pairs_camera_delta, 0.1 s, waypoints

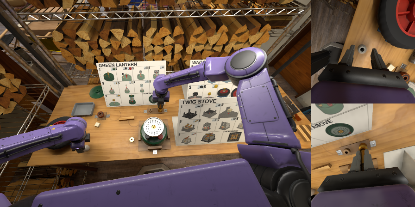R 31 11 756, 0 55 84, 100 2 -2, 11. L -394 224 621, -33 59 73, -27 -80 53, 50. Base. Camera 714, 0 -55 -84

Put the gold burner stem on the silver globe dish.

R: position x=-3 y=-17 z=-43 rotation rx=+0.0 ry=-4.2 rz=-6.4 grip=-11 | L: position x=+0 y=+0 z=+0 rotation rx=-0.1 ry=-0.1 rz=+0.1 | base forward=+0 left=+0 turn_left=+0.0
